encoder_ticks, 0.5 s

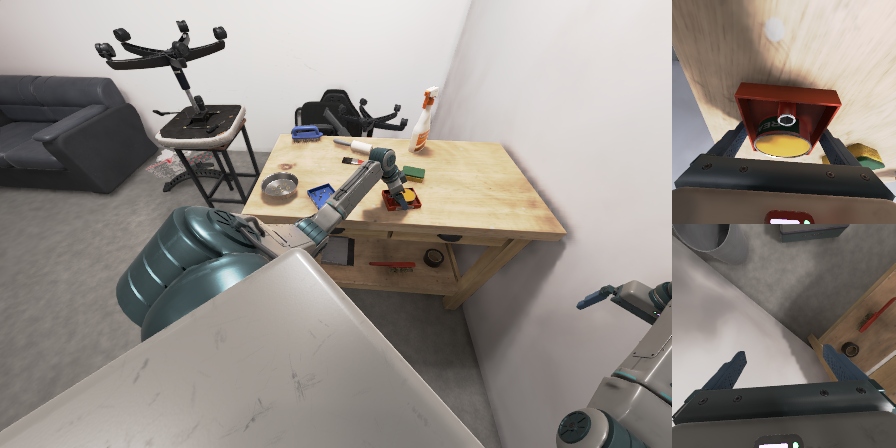R joints 46 0 66 0 -112 0, 724 -239 56, 0 0 -100, 0 100 0, 110. L joints 32 24 75 40 -85 -38, 723 397 21, 42 -28 -87, 55 83 0, 100. Torso joints 795. Camera 105 61 623, 42 50 -76, 76 -65 0
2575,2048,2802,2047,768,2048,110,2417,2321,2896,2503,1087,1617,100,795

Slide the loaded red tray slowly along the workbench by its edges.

2575,2048,2802,2047,768,2048,110,2457,2275,2849,2455,1102,1622,94,795
